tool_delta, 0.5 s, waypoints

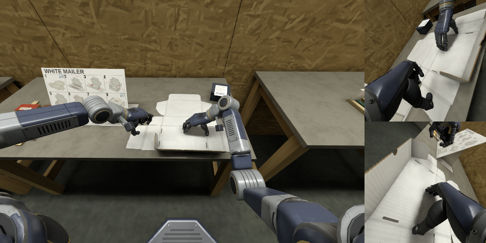R 72 576 442, -3 100 2, -98 -3 18, 96, tips 15 -14 122, 21 105 124, 4 106 125, -13 107 122, -28 103 103. L -176 489 401, 2 100 5, -60 5 -80, 31, tips 16 -13 113, 16 -74 108, 6 -44 75, -10 -40 66, -21 -39 59. Base. Head 0 48. Camera 591, 0 74 67, 100 0 0

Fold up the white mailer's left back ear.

R503497520503503499494t497506501i500500500m501485503r500500500l500500500 L465458521491500528489t501490493i501504500m500500499r500501501l500500500 B500500500
